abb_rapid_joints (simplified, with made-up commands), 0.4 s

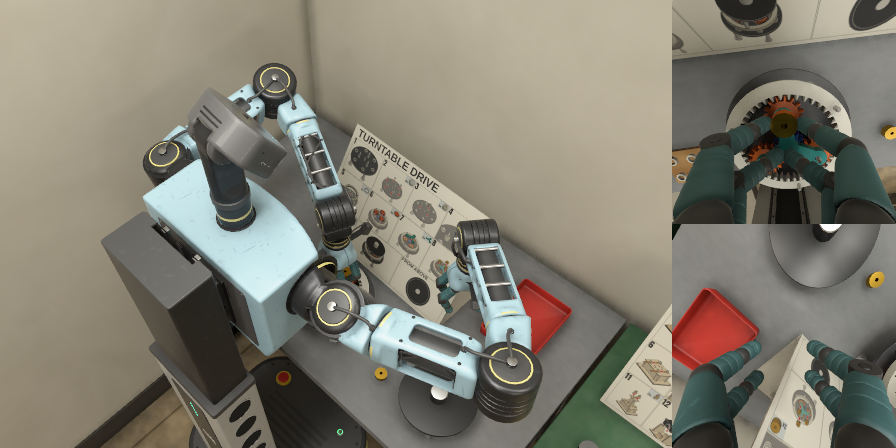R joints 117 80 -124 130 -91 81 94, 363 -296 151, 0 0 -100, -71 70 0, 46, tips 19 -31 131, 19 31 131, -19 31 131, -19 -31 131. L joints 98 5 -108 121 88 -71 -164, 247 -40 108, 0 0 -100, -17 -98 0, 23, tips 19 19 131, 19 -20 131, -19 -6 127, -19 7 127. Torso joints 671. Base. Camera -287 -620 1310, 42 45 -79, 70 -71 -4
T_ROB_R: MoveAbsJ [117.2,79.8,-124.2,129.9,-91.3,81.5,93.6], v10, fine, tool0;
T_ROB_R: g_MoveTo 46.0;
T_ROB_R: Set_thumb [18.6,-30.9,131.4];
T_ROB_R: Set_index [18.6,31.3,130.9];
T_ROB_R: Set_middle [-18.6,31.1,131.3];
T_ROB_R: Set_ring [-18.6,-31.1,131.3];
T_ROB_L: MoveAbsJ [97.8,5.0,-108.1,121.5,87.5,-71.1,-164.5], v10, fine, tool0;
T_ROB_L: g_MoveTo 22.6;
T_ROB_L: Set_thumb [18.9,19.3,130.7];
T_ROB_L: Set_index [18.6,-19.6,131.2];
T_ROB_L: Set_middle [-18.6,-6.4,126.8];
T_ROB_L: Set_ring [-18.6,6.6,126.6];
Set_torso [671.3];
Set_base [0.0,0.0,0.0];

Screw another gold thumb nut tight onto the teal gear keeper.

T_ROB_R: MoveAbsJ [117.2,79.7,-124.1,129.9,-91.3,81.5,93.5], v10, fine, tool0;
T_ROB_R: g_MoveTo 45.9;
T_ROB_R: Set_index [18.6,31.0,130.9];
T_ROB_R: Set_middle [-18.6,30.7,131.0];
T_ROB_R: Set_ring [-18.6,-30.7,131.0];
T_ROB_L: MoveAbsJ [96.3,3.3,-106.9,119.0,87.4,-72.6,-129.3], v30, fine, tool0;
T_ROB_L: g_MoveTo 28.1;
T_ROB_L: Set_thumb [18.9,22.8,130.5];
T_ROB_L: Set_index [18.6,-21.8,131.1];
T_ROB_L: Set_middle [-18.6,-13.6,127.6];
T_ROB_L: Set_ring [-18.6,12.7,127.7];
Set_base [-0.1,0.0,0.0];
